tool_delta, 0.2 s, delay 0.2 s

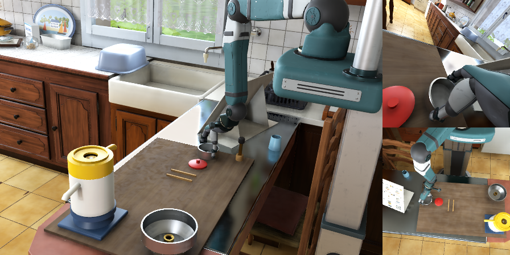R 108 711 1456, -13 99 -5, -40 0 92, 82, tips 15 0 125, 21 97 126, 4 97 125. Camera 750, 2 39 92, 100 -6 0

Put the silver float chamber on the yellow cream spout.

R502499490500500500485t500512501i499493501m500495500
